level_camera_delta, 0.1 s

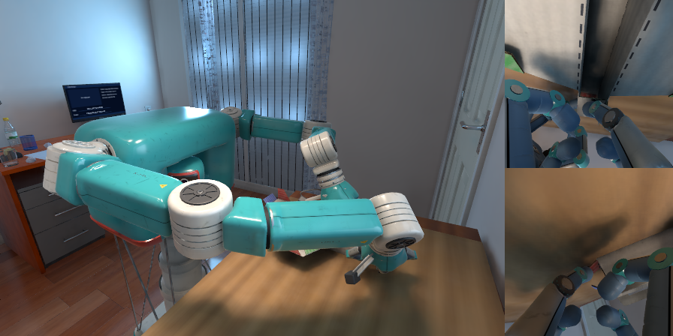R 263 390 461, 26 80 54, 12 -58 80, 10, tips 0 -4 125, 20 0 91, 0 19 91, -19 0 91. L 225 358 512, 35 87 -34, -20 42 89, 7, tips 0 0 123, 20 0 91, 0 -20 91, -19 0 91. Base. Camera 1220, -1 34 94, 100 3 0

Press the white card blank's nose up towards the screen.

R503499504500499499490t500507496i500500500m500500500r500500500 L499506500501500501512t500512505i500500500m500499501r500500500 B500500500
